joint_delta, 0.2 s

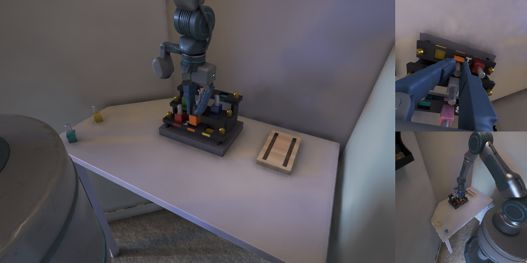R joints 10 50 106 6 24 -11, 551 -80 113, 0 4 -100, 8 100 4, 14. Torso joints 293. Camera 7 -354 475, 73 35 -59, 42 -91 -1

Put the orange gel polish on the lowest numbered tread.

R499501498499501501495
